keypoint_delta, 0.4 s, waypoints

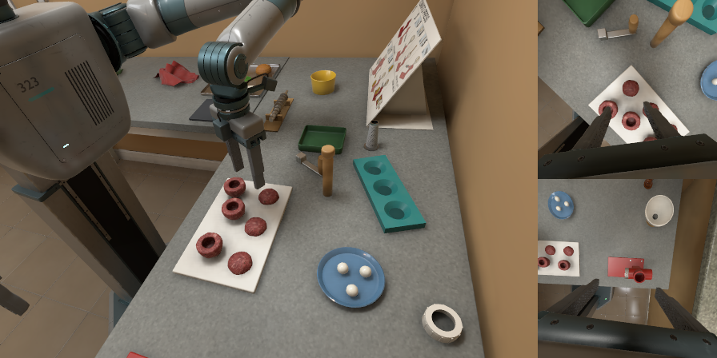R -297 239 62, 0 100 0, -40 0 -92, 128. L -104 454 520, 0 100 0, 62 0 -78, 73. Base. Camera 1420, -8 67 73, 99 12 0

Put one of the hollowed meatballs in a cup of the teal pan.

R500500500500500500500500500 L479504482526500535471500463 B500500500
